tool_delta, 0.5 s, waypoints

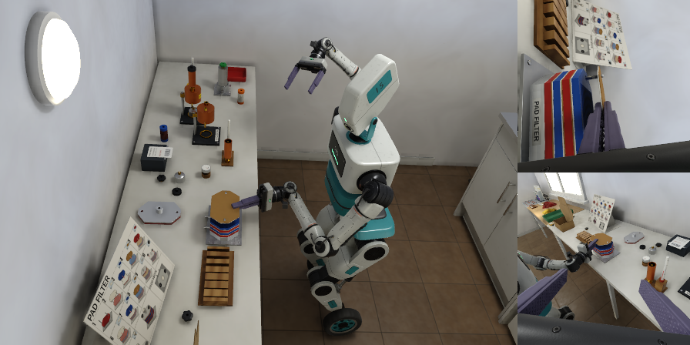R 269 1163 1844, -45 50 -74, -72 28 63, 128. L 3 1431 1328, -90 2 -43, -2 -100 0, 3. Base. Camera 1553, 5 68 73, 100 -7 0

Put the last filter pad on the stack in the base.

R500500500 L500486501513500506497 B501500499
